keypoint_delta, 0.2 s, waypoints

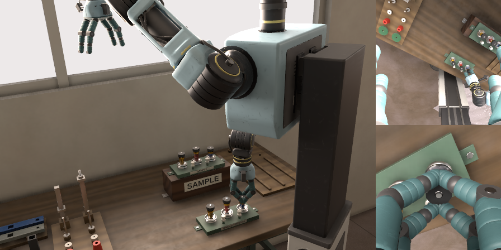R 152 705 1054, 0 100 0, 100 0 -6, 0, tips 19 -2 130, 19 4 130, -19 3 130, -19 -2 130. L -273 171 1113, 0 100 0, 60 0 80, 112, tips 19 66 131, 19 -66 131, -19 -66 131, -19 66 131. Base. Camera 777, -2 37 93, 100 5 0

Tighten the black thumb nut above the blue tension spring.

R500499499511501518488501484t499510495i500483491m500483491r500516491 L499500499501500500501500500 B500500500
